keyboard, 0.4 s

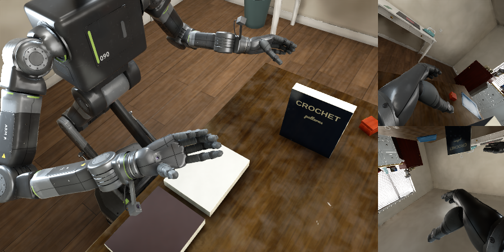R -11 487 326, 63 -61 -47, 73 27 63, 96, tips 15 -12 123, 21 106 124, 4 106 125, -13 107 122, -28 104 102. L 310 645 878, 76 24 -60, -61 0 -79, 91, tips 15 7 125, 21 -100 126, 4 -100 126, -13 -100 121, -28 -100 105. Camera 887, -4 76 65, 100 5 0

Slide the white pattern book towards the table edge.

R> d20 f106 s27 i52 q1 j1
